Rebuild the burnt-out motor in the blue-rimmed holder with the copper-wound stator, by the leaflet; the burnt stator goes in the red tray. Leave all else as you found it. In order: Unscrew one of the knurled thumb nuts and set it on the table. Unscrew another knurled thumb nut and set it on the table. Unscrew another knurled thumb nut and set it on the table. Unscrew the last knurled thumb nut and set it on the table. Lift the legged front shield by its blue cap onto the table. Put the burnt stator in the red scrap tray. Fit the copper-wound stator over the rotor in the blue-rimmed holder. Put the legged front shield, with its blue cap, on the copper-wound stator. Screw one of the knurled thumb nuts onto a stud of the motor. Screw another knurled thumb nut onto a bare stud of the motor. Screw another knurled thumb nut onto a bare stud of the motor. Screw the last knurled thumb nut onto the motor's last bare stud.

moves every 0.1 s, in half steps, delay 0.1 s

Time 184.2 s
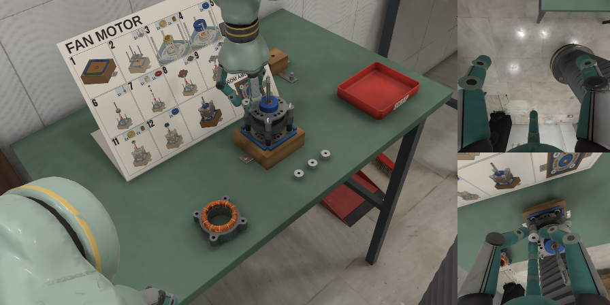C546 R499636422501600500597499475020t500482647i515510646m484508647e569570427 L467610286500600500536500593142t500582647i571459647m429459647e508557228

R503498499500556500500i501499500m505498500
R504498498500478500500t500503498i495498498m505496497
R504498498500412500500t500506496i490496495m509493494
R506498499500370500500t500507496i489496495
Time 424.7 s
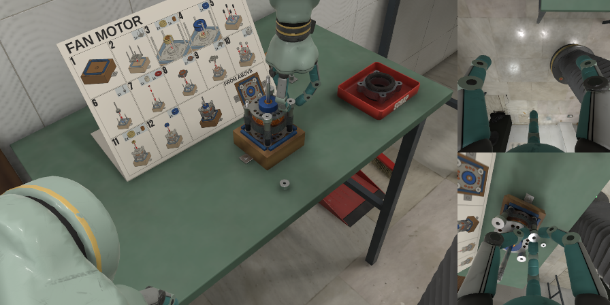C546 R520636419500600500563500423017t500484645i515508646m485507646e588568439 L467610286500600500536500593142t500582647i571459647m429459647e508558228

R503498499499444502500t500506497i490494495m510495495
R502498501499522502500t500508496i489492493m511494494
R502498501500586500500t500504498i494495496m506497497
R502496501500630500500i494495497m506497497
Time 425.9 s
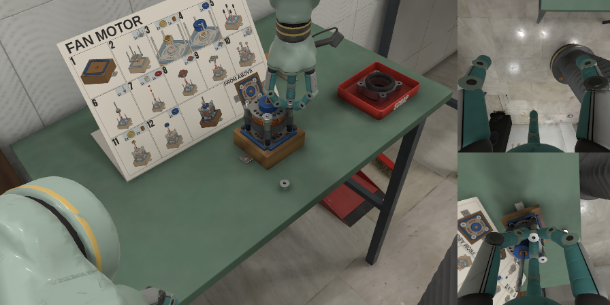C546 R520636419500600500482500402014t500484645i513508645m488507645e588571440 L467610286500600500536500593142t500582647i571459647m429459647e508558228

hold
Rt500505498i492496496m506495496
R503496499500492500500t500502499i497498499m502498499
R503496499500458500500t500499500i501500500m499500500e496490495
R503496499500418500500
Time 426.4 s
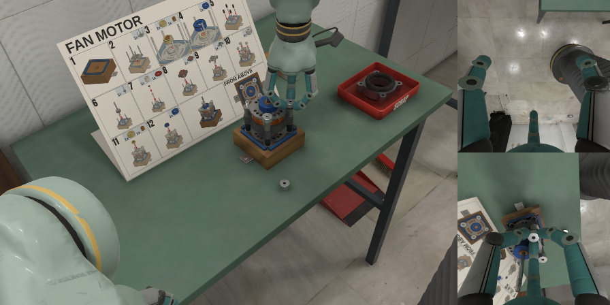C546 R520636419500600500488500401016t500483646i514509646m487507646e588570440 L467610286500600500536500593142t500582647i571459647m429459647e508558228

R503498499500380500500m501500500
R503498499502358501500t500501500
R503498499502346501500i499499500
R503496499502350501500t500502501i501500501m499501501
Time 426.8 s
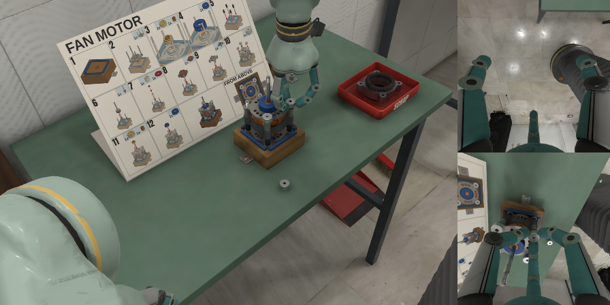C546 R520636419500600500545500411017t500483646i515509646m486507646e588568439 L467610286500600500536500593142t500582647i571459647m429459647e508558228

R503496499500390500500t500503501
R501498498500444500500t500501499i497498498m503498498
R501498498500522500500t500504497i492495496m508496496
R502498497500586500500t500506496i490494495m511494495
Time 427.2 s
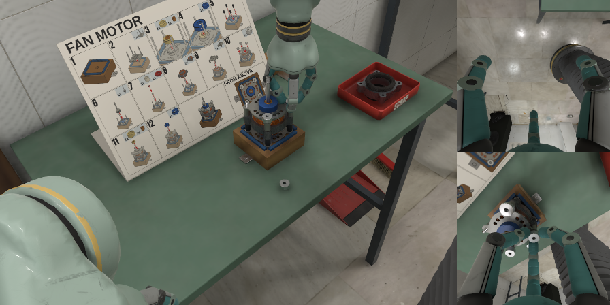C546 R520636419500600500584500446016t500484646i514508646m486507646e588567439 L467610286500600500536500593142t500582647i571459647m429459647e508558228

R503496499500630500500t500505498i493496497m508496497
R503496499500650500500t500504498m506496497
R503496499500658500500t500505498i491498496m507495496e497512501
R503496499500652500500t500505498i493498497m506496497
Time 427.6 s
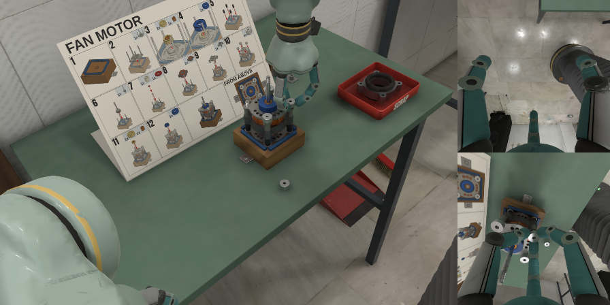C546 R520636419500600500525500403015t500484646i514507646m487508646e588569439 L467610286500600500536500593142t500582647i571459647m429459647e508558228

R501496498500612500500t500502499i498499499m502499499
R501496498500556500500t500499500i501500500m499500500
R501496498500478500500m499500500
R503498499500414500500
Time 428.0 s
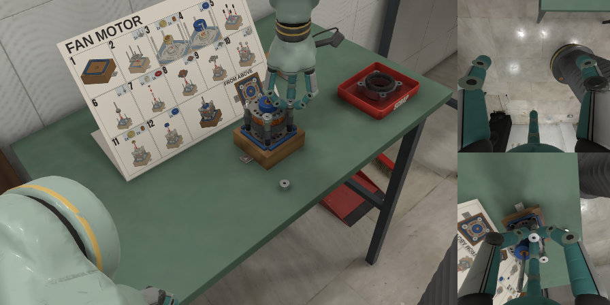C546 R520636419500600500480500402017t500483646i516506646m487508646e588570439 L467610286500600500536500593142t500582647i571459647m429459647e508558228

R503498499500370500500
R503498499500350500500
R503498499500342500500
R503496499500348500500t500502501i500502500m500501500
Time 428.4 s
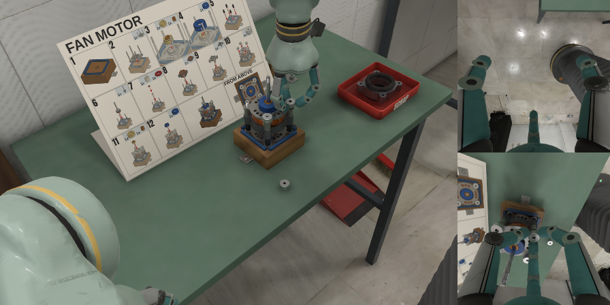C546 R520636419500600500545500411018t500483646i516508646m485508646e588568439 L467610286500600500536500593142t500582647i571459647m429459647e508558228

R501496498500388500500t500503501
R501498498500444500500t500504500
R504498498500522500500t500501500
R504498498499588502500t500503499i496497499m505497498
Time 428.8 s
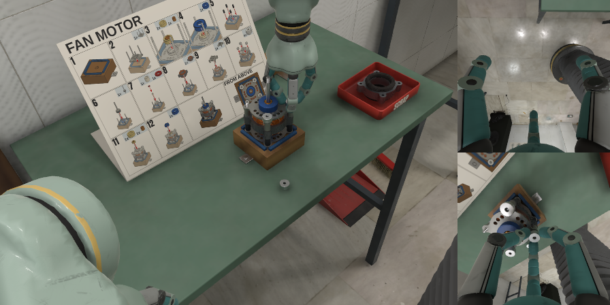C546 R520636419500600500586500448018t500485647i516510646m485508647e588567438 L467610286500600500536500593142t500582647i571459647m429459647e508558228

R504498498499630502500t500504498i495497498m506497497e497508501
R503498499500650500500t500505497m506497497
R503498499500658500500t500506497i494497497
R504498498500652500500t500505498i495498498
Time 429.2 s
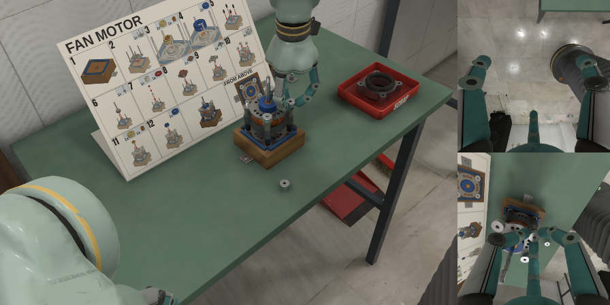C546 R520636419500600500535500406015t500485646i515508646m487507646e588568439 L467610286500600500536500593142t500582647i571459647m429459647e508558228

R504496498500612500500t500501500i498499500m501499500
R504496498500556500500t500499500i501501500m499500500
R504498498500478500500t500498500i502501500m498501500
R503498499500414500500
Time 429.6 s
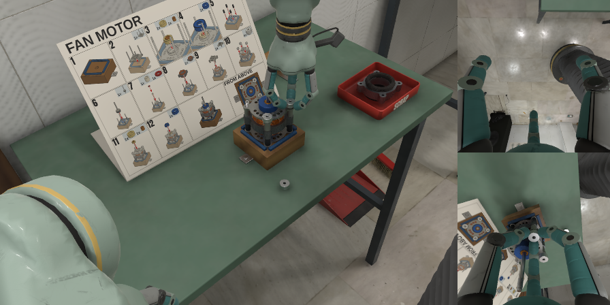C546 R520636419500600500480500402017t500483647i515508646m487508646e588569439 L467610286500600500536500593142t500582647i571459647m429459647e508558228

R503498499500370500500
R501498498500350500500i499499500
R501496498500342500500
R501496498500348500500t500505500i497499501m502499501
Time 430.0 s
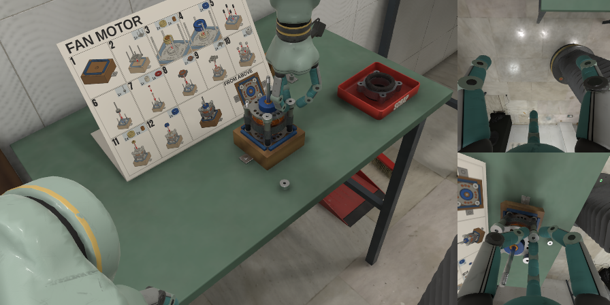C546 R520636419500600500545500411019t500482647i516509646m485508646e588568439 L467610286500600500536500593142t500582647i571459647m429459647e508558228

R501496498502388501500t500506500i497499501m503499501
R503498499502444501500t500504500i498500501
R503498499500522500500t500503498i497497498m503499498
R503498499500586500500t500507496i492494495m507496496
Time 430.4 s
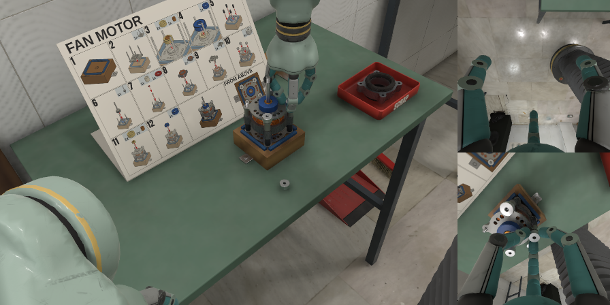C546 R520636419500600500584500446016t500485648i514509647m486508647e588567439 L467610286500600500536500593142t500582647i571459647m429459647e508558228

R503498499500630500500t500510494i488492492m512494493
R503498499500650500500t500511495i487493493m512493494
R504498498499658502500m511493494e494514501
R504496498499652502500t500508497i491495496m508495496
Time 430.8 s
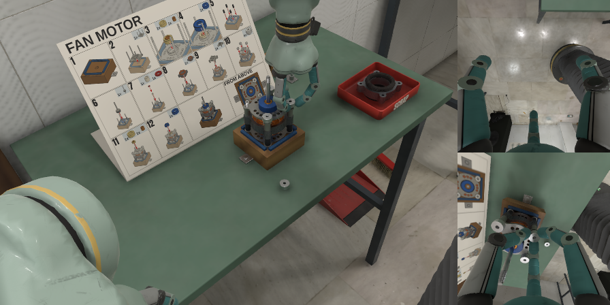C546 R520636419500600500535500406014t500486647i514508646m487508646e588568439 L467610286500600500536500593142t500582647i571459647m429459647e508558228

R504496498500612500500t500503499i497498499m503498499
R504496498498556499500t500499500i500501500m499501500
R504498498500478500500t500498500i502501500m498501500
R501498498500414500500t500499499
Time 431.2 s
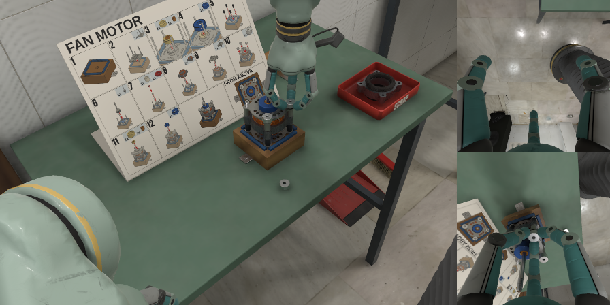C546 R520636419500600500483500401017t500483647i515508647m486509646e588570439 L467610286500600500536500593142t500582647i571459647m429459647e508558228

R501498498500370500500i501501500m499501500
R501496498500350500500
R503496499500342500500m501500500
R503496499502348501500i496498500m503498500
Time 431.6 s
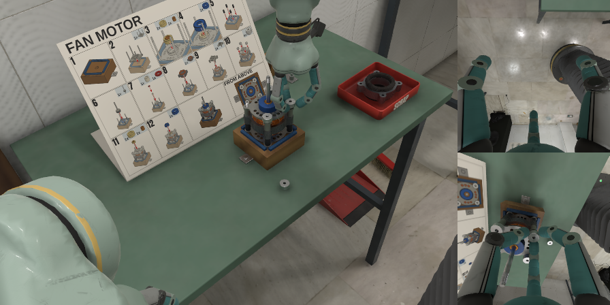C546 R520636419500600500545500411019t500483647i516509647m485509646e588568439 L467610286500600500536500593142t500582647i571459647m429459647e508558228

R503498499502388501500m503497500
R503498499502444501500i498499500m504497500
R501498498500522500500t500502499i497498498m502499499
R500498500500588500500t500506498i493495496m507498496
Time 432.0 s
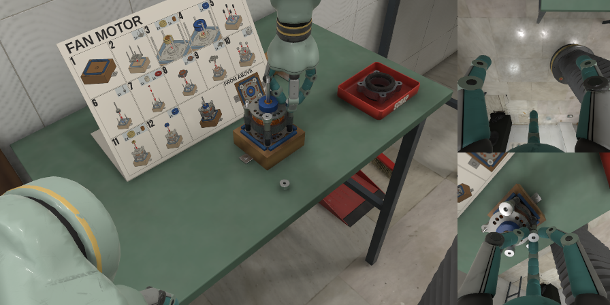C546 R521636419500600500586500448017t500483647i514509647m486507647e588567439 L467610286500600500536500593142t500582647i571459647m429459647e508558228

R500498500500632500500t500507497i491494495m509496495
R503498499500650500500t500507497i490494495m508495495e496512500
R503498499499658502500t500507497i488494494m508493495
R503498499499652502500t500505497i490495495m507494496
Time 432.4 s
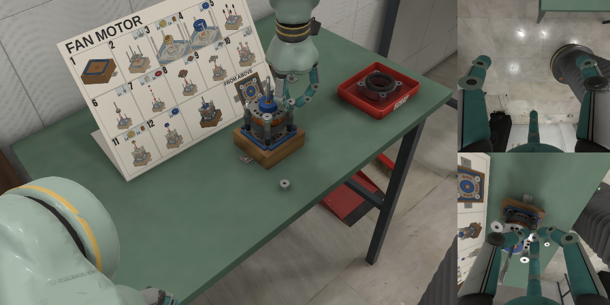C546 R520636419500600500535500406014t500485646i514507647m488509646e588568439 L467610286500600500536500593142t500582647i571459647m429459647e508558228

R503496499500612500500t500502499i497499499m502498499
R503496499500556500500t500499500i501501500m499501500
R503496499500478500500t500498500i502501500m498501500
R503498499500412500500t500499500
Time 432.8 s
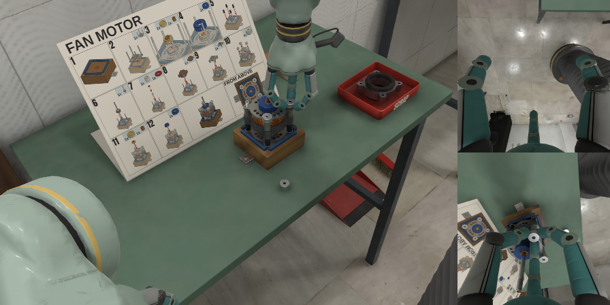C546 R520636419500600500483500402018t500483646i515508647m487510646e588570439 L467610286500600500536500593142t500582647i571459647m429459647e508558228

R503498499500368500500
R503498499500350500500
R501498498500344500500
R501496498500350500500t500503501i496498500m499500501
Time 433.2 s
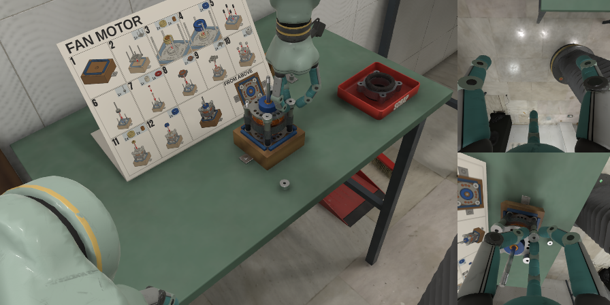C546 R520636419500600500545500411019t500483646i516508647m486509646e588569439 L467610286500600500536500593142t500582647i571459647m429459647e508558228

R501496498500388500500t500504501i495498500
R503496499502444501500t500505500i499500500
R504498498500522500500t500503498i496497497m504497498
R502498497500586500500t500506496i492494495m509494496e494506498
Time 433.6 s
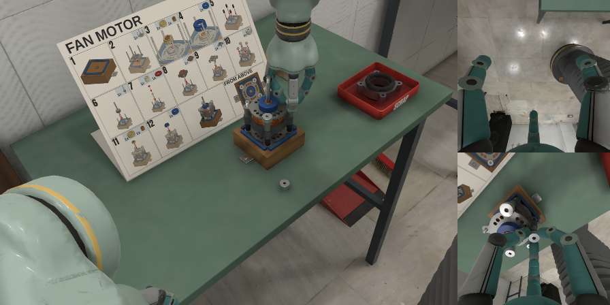C546 R520636419500600500585500448017t500485648i514509647m485510647e588567439 L467610286500600500536500593142t500582647i571459647m429459647e508558228

R502498497500630500500t500507495i490493494m510494494
R502496497500648500500t500506497i491496496m506495497
R503496499500650500500t500507497i489497495m506494496
R501496498499638502500t500508496i488497494m507494496
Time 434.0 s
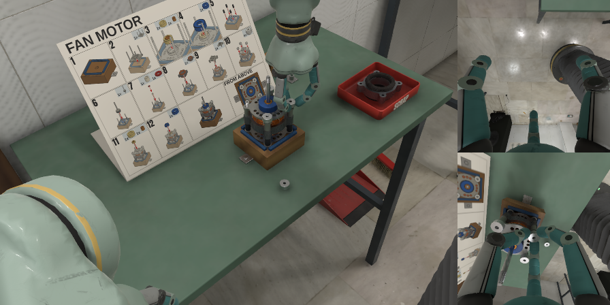C546 R520636419500600500535500406014t500485646i514506646m487508646e588568439 L467610286500600500536500593142t500582647i571459647m429459647e508558228

R501496498500600500500t500509496i487496494m509493495
R501496498
R501496498500524500500
Rt500506497i492498496m505495497
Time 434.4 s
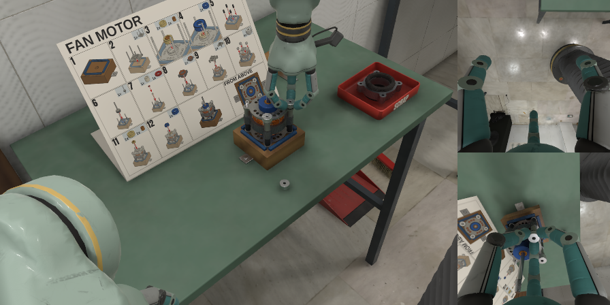C546 R520636419500600500483500402014t500485646i514506646m487508646e588570439 L467610286500600500536500593142t500582647i571459647m429459647e508558228

Ri491497496
Rt500508496i490497495m507494496
Rt500506497i491497496m505495497
Rt500502499i497499499m502498499
R501496498500492500500t500499500i501500500m499500500
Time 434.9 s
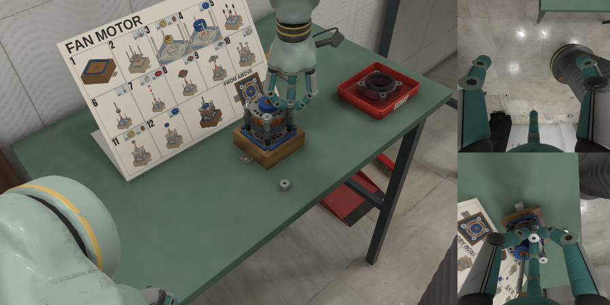C546 R520636419500600500482500402014t500485646i514506646m487508646e588570439 L467610286500600500536500593142t500582647i571459647m429459647e508558228

R501496498500458500500t500498500i502501500m498501500
R503496499500418500500
R503496499502380501500
R503498499502358501500
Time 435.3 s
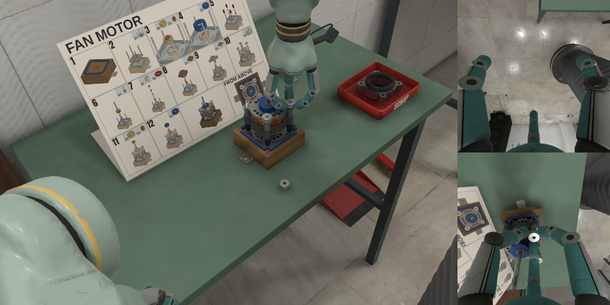C546 R520636419500600500516500401019t500483646i516507646m485509646e588569439 L467610286500600500536500593142t500582647i571459647m429459647e508558228

R503498499500346500500
R503498499500350500500t500503500i496500500m502498500e491484492
R501498498500390500500t500504500i495499500m503498500
R501498498500444500500t500504500
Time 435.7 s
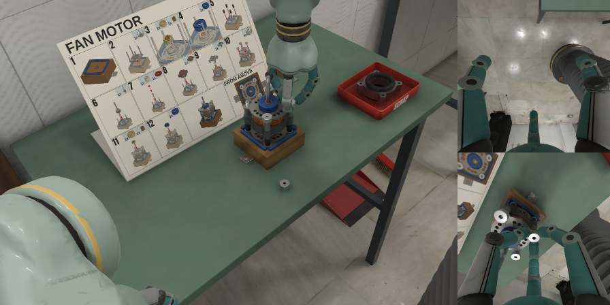C546 R520636419500600500577500436017t500484646i515508647m485508646e588567439 L467610286500600500536500593142t500582647i571459647m429459647e508558228

R504498498500522500500t500501499i497498498m503499499
R503498499500586500500t500504497i493495495m508497496
R503498499500630500500t500508496i488492493m512495494
R503498499500650500500t500507497i490495495m509496495
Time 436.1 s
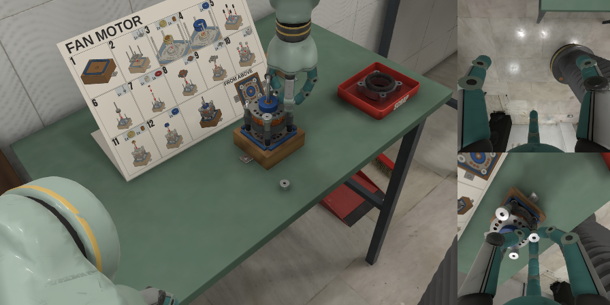C546 R520636419500600500570500428015t500485646i514507646m487508646e588567439 L467610286500600500536500593142t500582647i571459647m429459647e508558228

R503496499500658500500t500508496i488495494m509495495
R503496499500652500500t500506497i490496495m507495496
R504496498500612500500t500502499i497499499m502499499
R504496498500556500500t500499500i501500500m499501500
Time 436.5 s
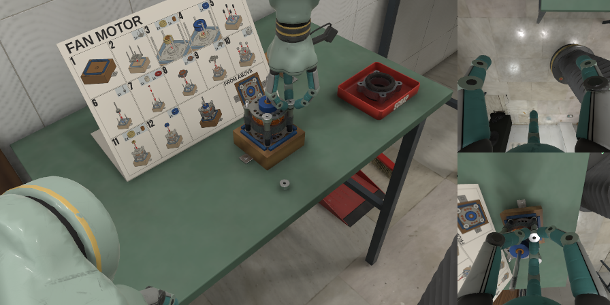C546 R520636419500600500494500400014t500485646i514507646m487508646e588570439 L467610286500600500536500593142t500582647i571459647m429459647e508558228

R503496499500478500500t500499500i501501500m499501500
R503498499500412500500e494486494
R501498498500370500500
R501496498500350500500
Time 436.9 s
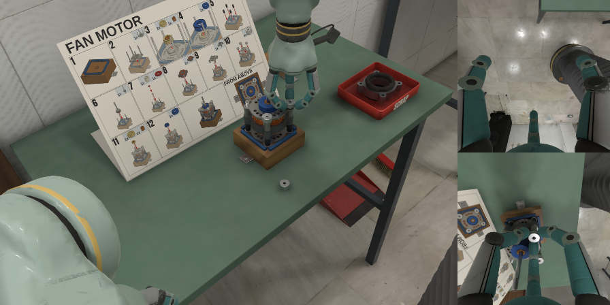C546 R520636419500600500515500401018t500483646i516508646m485509646e588569439 L467610286500600500536500593142t500582647i571459647m429459647e508558228

R503498499500344500500
R503498499499348502500t500499500i496499500m502498500
R503498499499388502500m503498500
R503498499502444501500i500501500m500501500
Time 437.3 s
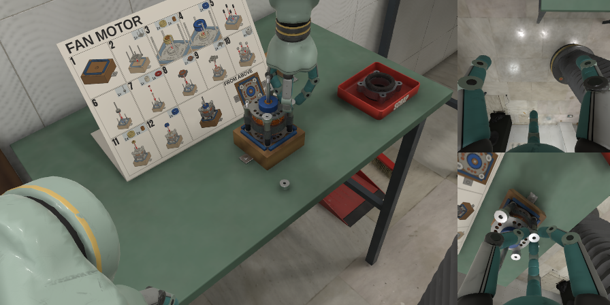C546 R520636419500600500577500436018t500483646i515508647m485508646e588567439 L467610286500600500536500593142t500582647i571459647m429459647e508558228

R503498499502522501500t500503499i496497497m504498498
R501498498500586500500t500507497i491494495m509496495
R501498498500630500500t500509496i488493493m512493493
R500496500500650500500t500507497i491495495m509494495
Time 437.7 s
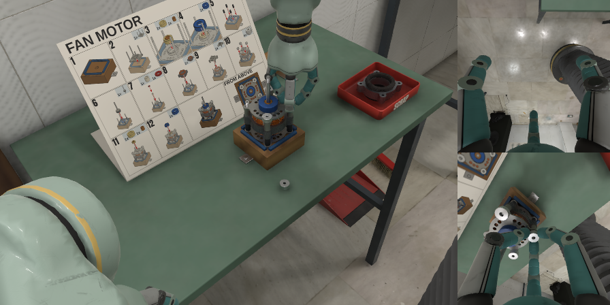C546 R520636419500600500562500422015t500485645i513507646m487508645e588568439 L467610286500600500536500593142t500582647i571459647m429459647e508558228

R502496501500658500500t500507497i489495494m508493495
R503496499499652502500t500505498i492496496m507494496e497510501
R503496499499612502500t500502499i497498499m502498499
R503496499500556500500t500499500i501500500m500501500
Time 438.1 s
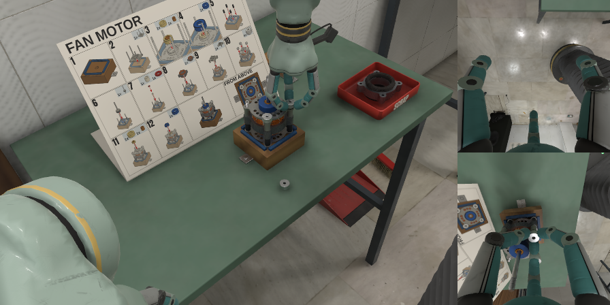C546 R520636419499600500487500401015t500484645i514508646m487508646e588569439 L467610286500600500536500593142t500582647i571459647m429459647e508558228

R503496499500478500500
R503496499500414500500
R503496499500370500500
R503498499500350500500m500499500
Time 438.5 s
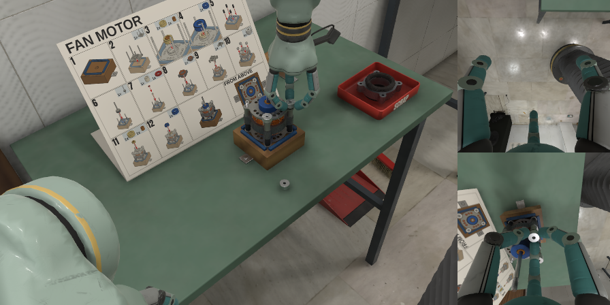C546 R520636419500600500505500400018t500483646i515509646m487510646e588569439 L467610286500600500536500593142t500582647i571459647m429459647e508558228

R501498498502342501500i498499499
R501498498502348501500t500498501i497498501m498500501
R503498499502388501500t500499501i499499500m501499500
R503498499500444500500t500503499i495496497m506496497
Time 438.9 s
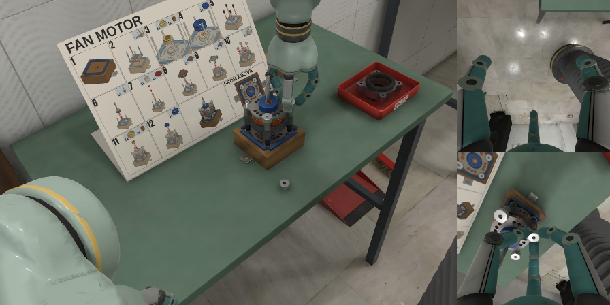C546 R520636419500600500582500442019t500482646i514509647m485509646e588566439 L467610286500600500536500593142t500582647i571459647m429459647e508558228

R501498498500522500500t500508497i490494494m510494495
R501496498500588500500t500507497i491494495
R501496498500632500500t500504498i493496496m507496497
R501496498500650500500
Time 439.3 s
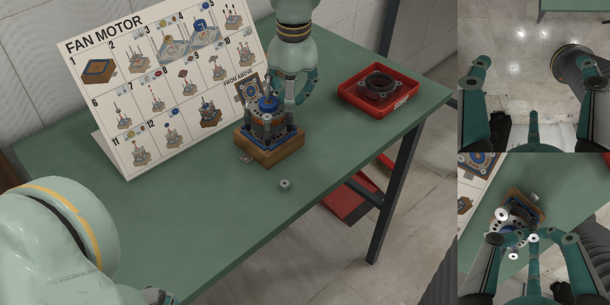C546 R520636419500600500570500428015t500484646i514508646m487508646e588567439 L467610286500600500536500593142t500582647i571459647m429459647e508558228

R503496499500656500500t500505498i491496495m507495496
R502496501500652500500t500504498i493497496m505496497
R502496501500612500500t500501499i497499499m502499499
R503496499500556500500t500499500i501500500m499500500
